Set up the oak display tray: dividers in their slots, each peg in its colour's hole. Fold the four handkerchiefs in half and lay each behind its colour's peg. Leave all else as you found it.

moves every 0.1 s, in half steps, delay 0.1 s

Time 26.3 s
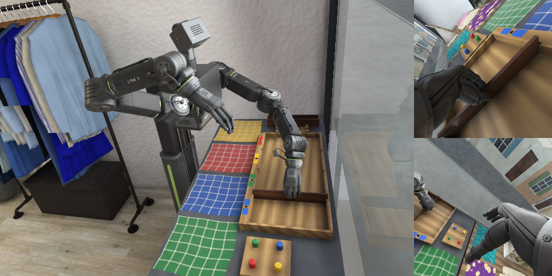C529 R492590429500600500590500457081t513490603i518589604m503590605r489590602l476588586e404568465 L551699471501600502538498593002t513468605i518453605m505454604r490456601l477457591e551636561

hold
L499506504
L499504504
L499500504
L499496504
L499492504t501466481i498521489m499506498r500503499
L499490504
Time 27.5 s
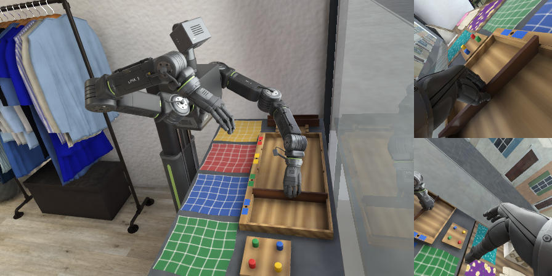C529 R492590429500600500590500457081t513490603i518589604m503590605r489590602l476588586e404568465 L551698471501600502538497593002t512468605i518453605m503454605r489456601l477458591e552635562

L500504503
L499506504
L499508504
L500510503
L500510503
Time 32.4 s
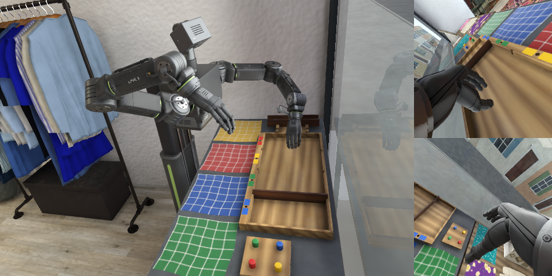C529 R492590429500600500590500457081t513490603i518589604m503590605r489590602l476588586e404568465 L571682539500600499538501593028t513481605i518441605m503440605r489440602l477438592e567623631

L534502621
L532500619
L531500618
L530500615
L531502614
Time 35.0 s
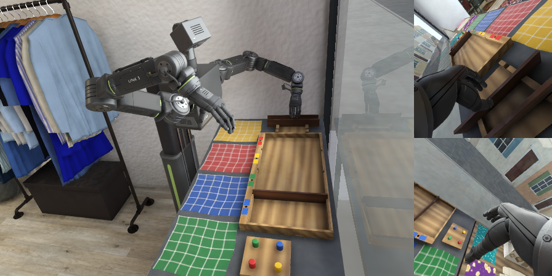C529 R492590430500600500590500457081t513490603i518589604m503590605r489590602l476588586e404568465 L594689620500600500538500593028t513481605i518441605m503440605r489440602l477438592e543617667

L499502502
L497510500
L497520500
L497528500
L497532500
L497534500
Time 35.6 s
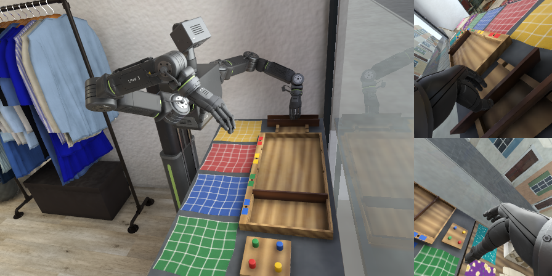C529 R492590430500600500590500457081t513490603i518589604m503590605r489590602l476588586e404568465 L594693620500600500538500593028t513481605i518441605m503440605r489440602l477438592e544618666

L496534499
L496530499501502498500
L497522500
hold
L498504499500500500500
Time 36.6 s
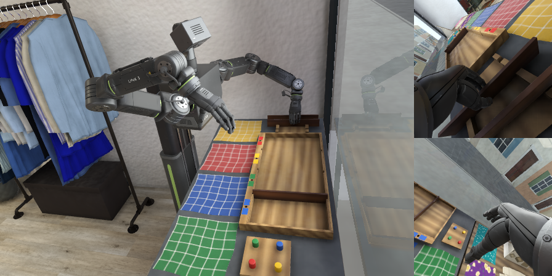C529 R492590430500600500590500457081t513490603i518589604m503590605r489590602l476588586e404568465 L593699620500600500538500592018t513475605i518445605m504445605r489445602l477443592e545620665

Lt500495500i500505500m500505500r500505500l500505500
Lt500495500i500505500m500506500r500505500l500506500
Lt500495500i500505500m500506500r500505500l500506500
Lt500495500i500505500m500506500r500505500l500506500
Lt500499500i500501500m500506500r500505500l500506500
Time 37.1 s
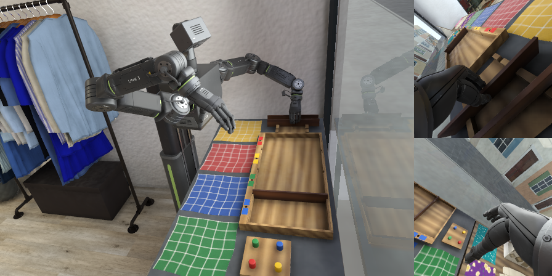C529 R492590430500600500590500457081t513490603i518589604m503590605r489590602l476588586e404568465 L594699620500600500538500592005t513470605i518451606m503453606r489453602l476452592e545620665

Lt501490496i500505498m500502498r500505500l500505500
Lt502476489i499512495m500505496
Lt505465480i499518491m501508494r501505498
Lt505464478i499520490m501510494r502508496
Lt505465479i500520490
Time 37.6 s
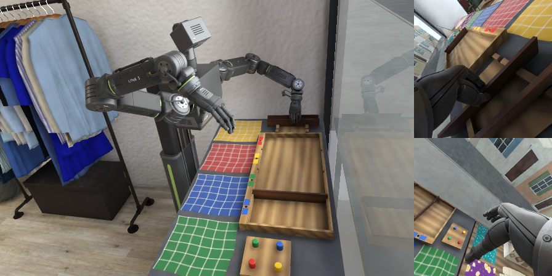C529 R492590430500600500590500457081t513490603i518589604m503590605r489590602l476588586e404568465 L594699620500600500539500592002t513467604i515453605m504453605r489456603l476457592e545620665

hold
Lm500510495r501507497
Lt504466479
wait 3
L497480500
L497462500
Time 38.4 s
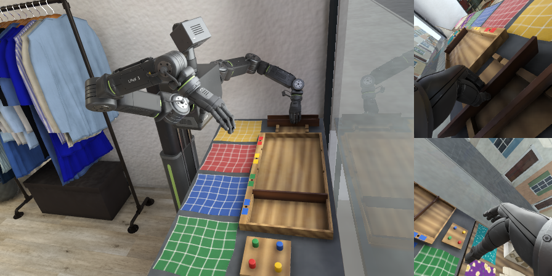C529 R492590430500600500590500457081t513490603i518589604m503590605r489590602l476588586e404568465 L594698620500600500539500592002t514467604i516453605m504453605r490455603l476457592e545620665

L497448500
L499444502
L498446499t503467480r501507496
L497450493t501468481i500523489r500505498
L492456477
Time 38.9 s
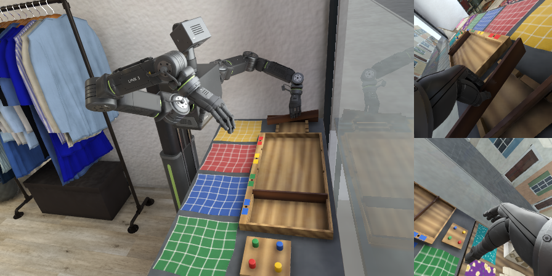C529 R492590430500600500590500457081t513490603i518589604m503590605r489590602l476588586e404568465 L593688620500600500538500592001t516466604i516451606m504454605r490459601l476457592e543617667

L486462458
L480470436
L475478422
L474486417t499468481r501503499
L475492415
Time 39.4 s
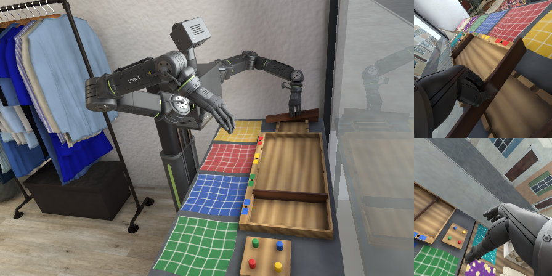C529 R492590430500600500590500457081t513490603i518589604m503590605r489590602l476588586e404568465 L590683608500600501538500592001t515466604i517451606m504454605r489459602l476457592e543616667

L475496415
L473498414e528504475
L472498413
L471498410t498469482
L470498409
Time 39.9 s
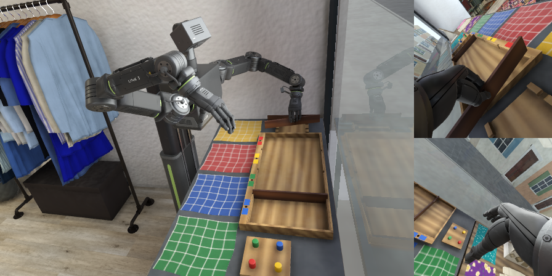C529 R492590430500600500590500457081t513490603i518589604m503590605r489590602l476588586e404568465 L585682591500600501538499592001t515466604i517451606m504454605r489459602l476457592e548617662

L469498406
L469500406
L470500405
L470500405
L469498403
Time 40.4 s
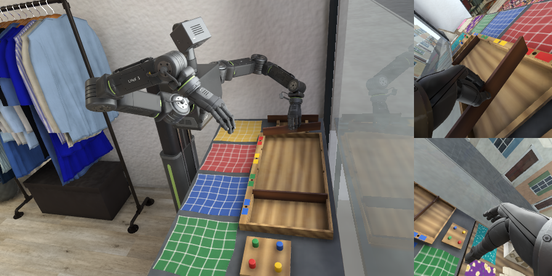C529 R492590430500600500590500457081t513490603i518589604m503590605r489590602l476588586e404568465 L580683571500600501538500592001t515466604i517451606m504454605r489458603l476457592e555621654

L469498406e538510441
L469498406t497469482i499523488m500509496r501504497e538506436
L469498406
L469500406
L471498410r502507497
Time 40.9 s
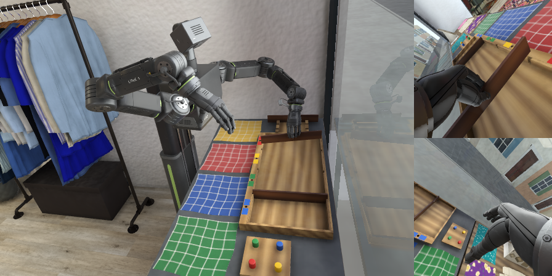C529 R492590429500600500590500457081t513490603i518589604m503590605r489590602l476588586e404568465 L574683552500600501538499592001t514467604i518451606m503454605r489458602l476457592e563623641

L473500411
L473500414
L474500417
L474498420e520502428
L475498422
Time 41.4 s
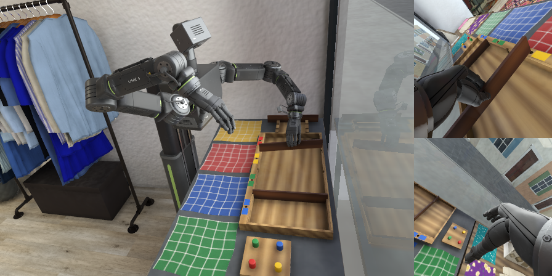C529 R492590429500600500590500457081t513490603i518589604m503590605r489590602l476588586e404568465 L569683535500600501538500592001t514467604i518451606m503454605r490458602l476457592e568625627

L477500426
L478500432
L480506436
L480512439t496468482m501509495
L481518444
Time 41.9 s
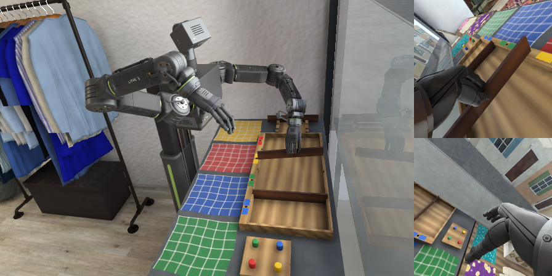C529 R492590429500600500590500457081t513490603i518589604m503590605r489590602l476588586e404568465 L565684520500600501538500592001t514467604i518452606m503454605r490458602l476457592e570626613

L483520448
L486522455
L486520461
L492514474i498521489
hold
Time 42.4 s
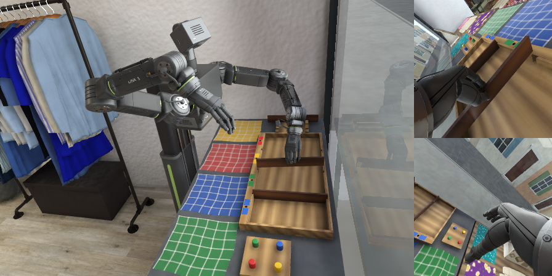C529 R492591429500600500590500457081t513490603i518589604m503590605r489590602l476588586e404568465 L562688511500600500538500592002t513468604i518452605m504454605r490458603l476457592e569629604

hold
Lt497467481i497519491m500508496r501507496
L498498503
hold
L499500502
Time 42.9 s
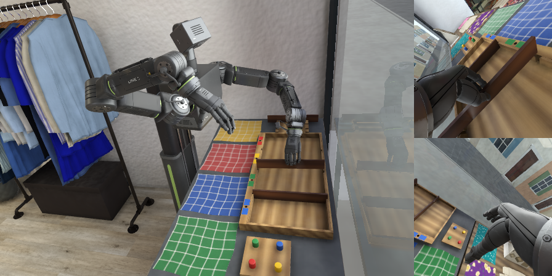C529 R492590429500600500590500457081t513490603i518589604m503590605r489590602l476588586e404568465 L562689510500600500538500592002t513468604i520453605m503454605r490457603l476457592e569630603

L499502502500502500500
L499504502498504499500
L499506502500506497500e500498493
L500506500500508497500
L500506500
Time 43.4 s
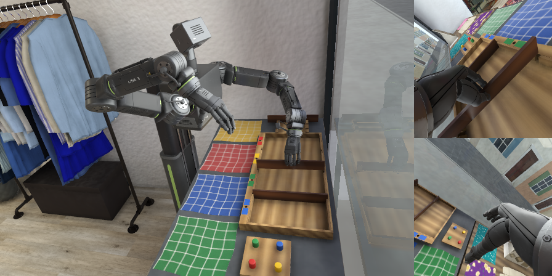C529 R492590429500600500590500457081t513490603i518589604m503590605r489590602l476588586e404568465 L562690510501600500541500591002t513468604i520453605m503454605r490457603l476457592e569630603

L500506500500506500500
L499506502
L500508503
L499508504
L498508503
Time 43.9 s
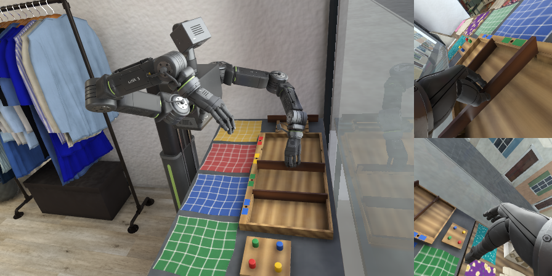C529 R492590429500600500590500457081t513490603i518589604m503590605r489590602l476588586e404568465 L562692510501600500543500590002t513468604i520453605m503454605r490457603l476457592e569631602

L498508503
L499508502t499467481r501508495
hold
hold
Lm501509495r501506496
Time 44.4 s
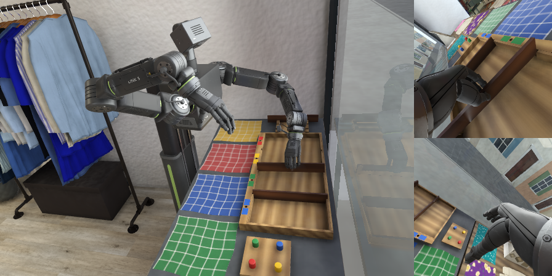C529 R492590429500600500590500457081t513490603i518589604m503590605r489590602l476588586e404568465 L562693510501600500543499590002t513468604i520453605m502455605r490457601l476457592e568631602

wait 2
L500502503i496520490r500505497
L500506503
L500510503
L500514503
L500516503
L502518501
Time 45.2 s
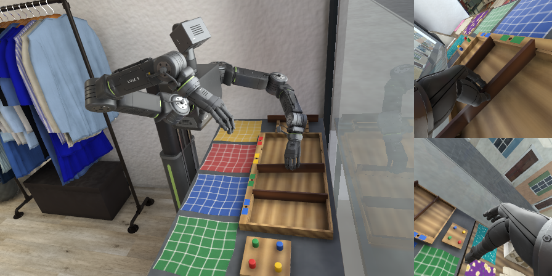C529 R492590429500600500590500457081t513490603i518589604m503590605r489590602l476588586e404568465 L562695510501600500543499590002t513468604i519453605m502455605r490457601l476457592e568633601

L502518501
L502522501r501504498
L500516503
L499514502
hold
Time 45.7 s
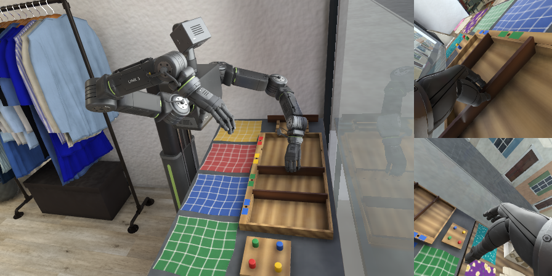C529 R492591429500600500590500457081t513490603i518589604m503590605r489590602l476588586e404568465 L562698510501600500543500590002t513468604i519453605m502455605r490457601l476457592e567635601

hold
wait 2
L499502502t499482493i498511496m501505498r500502499
L499498502t500499500i500500501m500500501r500500501
Lt500501500i501499500m500499500r500499500l500499500
Lt500501499i501498499m500498499r500498500l500498500
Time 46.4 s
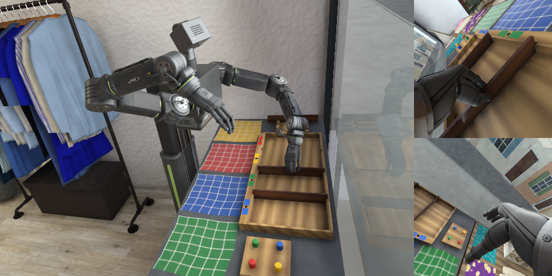C529 R492591429500600500590500457081t513490603i518589604m503590605r489590602l476588586e404569465 L562698510501600500543499590005t513471605i519451606m502454606r490456601l477457592e567635601

L499498504t500501499i500498499m500498499r500497499l500497500
Lt500501500i500497500m500497500r500497500l500496500
Lt500508499i500492500m500491500r500491501l500490500
Lt500510500i499490500m500489500r500491501l500486500
Li499493500m501491500r500490501
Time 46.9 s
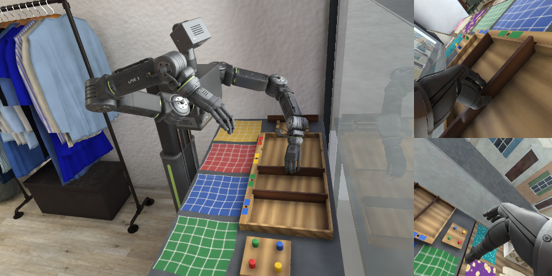C529 R492590429500600500590500457081t513490603i518589604m503590605r489590602l476588586e404568465 L562698510501600500543499590021t513477604i519444605m502445605r490447602l477446592e567635601

Lt500504500r500493500l500493500
hold
hold
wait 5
L499476502
L499456502
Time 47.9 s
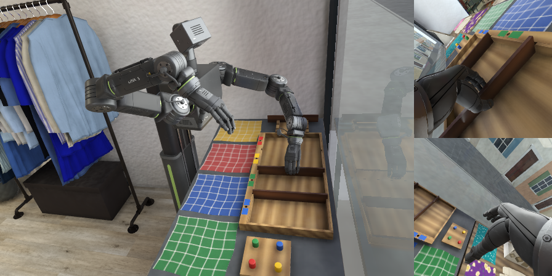C529 R492590429500600500590500457081t513490603i518589604m503590605r489590602l476588586e404568465 L562698510501600500543499590028t513481604i518441605m503441605r490440602l477439592e567634601

L499440502e511464505
L499438504
L502444514500498500500
L506454529500496500500
L515464558499494502500
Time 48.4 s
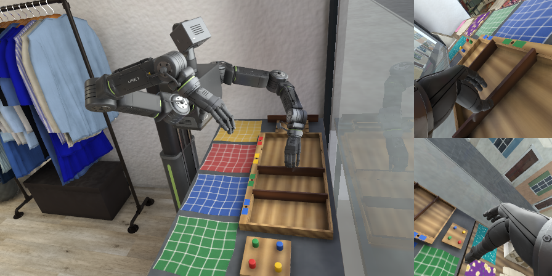C529 R492591429500600500590500457081t513490603i518589604m503590605r489590602l476588586e404568465 L562688511501600500543499590028t513481604i518441605m503441605r490440602l477439592e570628604

L524472584499492502500
L528482601499492502500
L527490606e491486597
L527496606
L529498607
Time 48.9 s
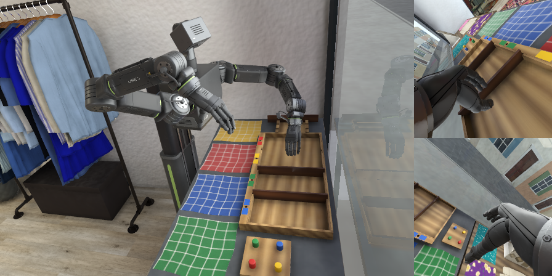C529 R492590429500600500590500457081t513490603i518589604m503590605r489590602l476588586e404568465 L567683527501600499539500592028t513481604i518441605m503441605r490440602l477439592e569625622

L529500610
L530500613502500501500
L532500617
L532500617
L532500619e460484582
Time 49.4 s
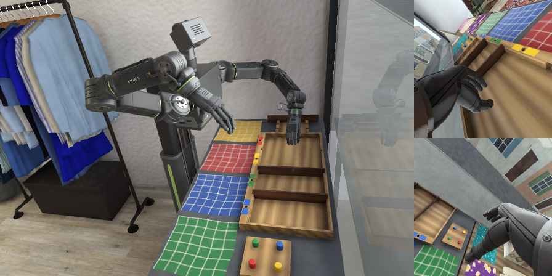C529 R492590429500600500590500457081t513490603i518589604m503590605r489590602l476588586e404568465 L573683549500600499538501592028t513481604i518441605m503441605r490440602l477439592e563624641

L531500621e458480578
L532498619
L532500619
L532500619
L532500619
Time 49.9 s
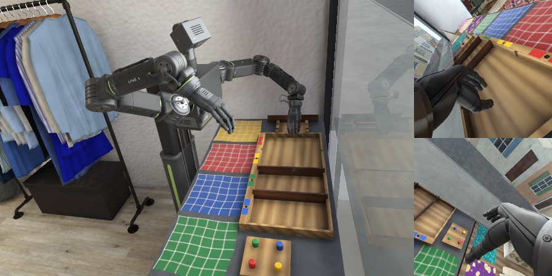C529 R492590429500600500590500457081t513490603i518589604m503590605r489590602l476588586e404569465 L580683573500600499538500592028t513481604i518441605m503441605r490440602l477439592e554620656

L531500618
L532500617
L530498613
L529500610
L528498604
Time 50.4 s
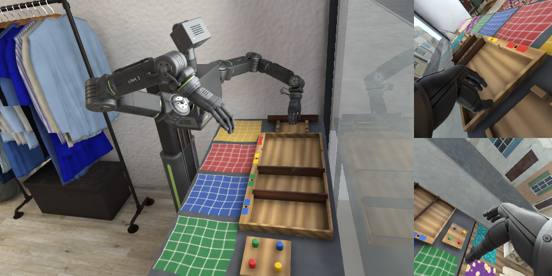C529 R492590430500600500590500457081t513490603i518589604m503590605r489590602l476588586e404569465 L586683596500600499538501592028t513481604i518441605m503441605r490440602l477439592e545617665

L528500601
L526500598
L524500594
L522502585
L521506580
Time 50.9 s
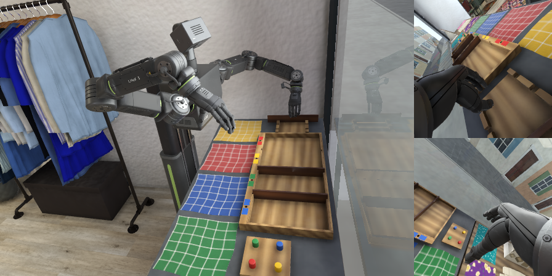C529 R492590430500600500590500457081t513490603i518589604m503590605r489590602l476588586e404568465 L592683616500600499538501592028t513481604i518441605m503441605r490440602l477439592e542616668

L519514573
L517522569
L514528562
L513526554
L507518537
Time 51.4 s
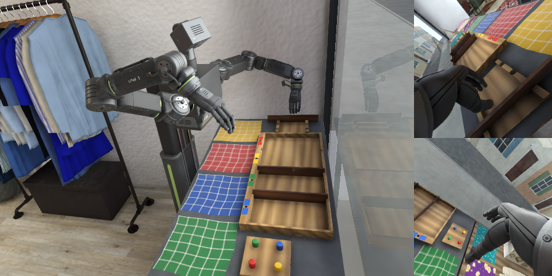C529 R492590430500600500590500457081t513490603i518589604m503590605r489590602l476588586e404568465 L596687630500600499538501592028t513481604i518441605m503441605r490440602l477439592e542617668

L503510520
hold
hold
hold
hold
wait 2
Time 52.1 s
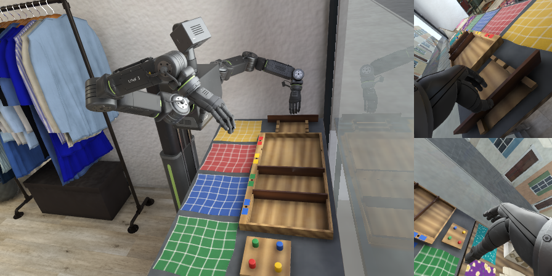C529 R492590430500600500590500457081t513490603i518589604m503590605r489590602l476588586e404568465 L597689633500600500538500592028t513481604i518441605m503441605r490440602l477439592e542618668

L497498498
hold
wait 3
L497506500
L497516500e509498494
L497524500e507502493
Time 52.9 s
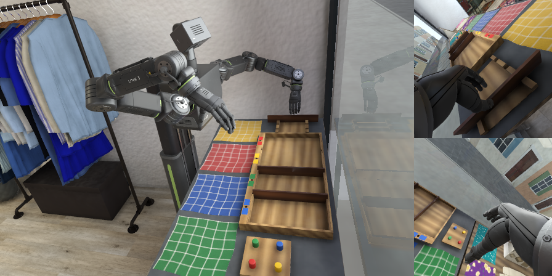C529 R492590430500600500590500457081t513490603i518589604m503590605r489590602l476588586e404568465 L597690633500600500538500592028t513481604i518441605m503441605r490440602l477439592e542618667

L499528502
L499532502
L496534502
L496530502
L497526500
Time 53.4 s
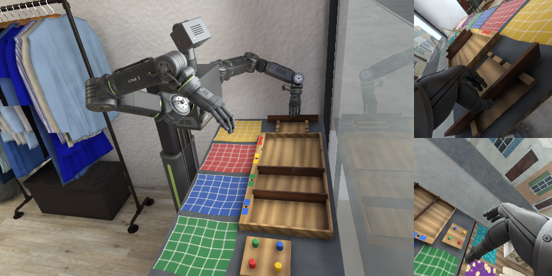C529 R492590430500600500590500457081t513490603i518589604m503590605r489590602l476588586e404568465 L597696633500600500538500592028t513481604i518441605m503441605r490440602l477439592e544619666

hold
hold
hold
L497500500t500498500i500503500m500502500r500502500l500503500
Lt500496500i500505500m500504500r500504500l500505500
Lt500496500i500505500l500505500
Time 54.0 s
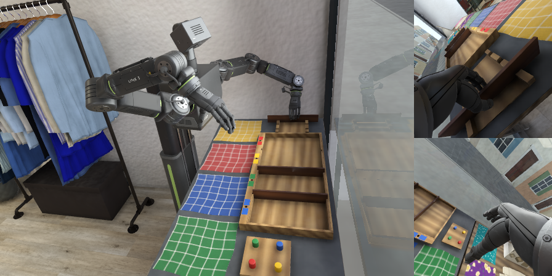C529 R492590430500600500590500457081t513490603i518589604m503590605r489590602l476588586e404568465 L596699633500600500538500592026t513480604i518442605m503442605r490441602l477440592e545620665

Lt500496500i500505500m500504500r500504500l500506500
Lt500497500i500505500m500504500r500504500l500506500
Lt500497500i500505500m500504500r500504500l500506500
Lt499497500i500505500m500504500r500504500l500506500
Lt499497500i500505500m500504500r500504500l500506500
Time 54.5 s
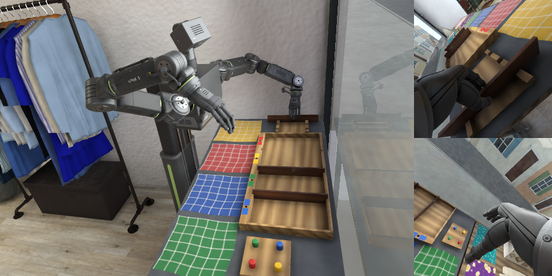C529 R492590430500600500590500457081t513490603i518589604m503590605r489590602l476588586e404568465 L596699633500600500538500592014t513475604i518450605m503448605r490448602l477450592e545620665

Lt500496500i500506500m500504500r500504500l500506500
Lt500496500i500506500m500504500r500504500
Lt500501500i500501499m500504500r500504500
Lm500504500r500504500
Lm500505500r500504500
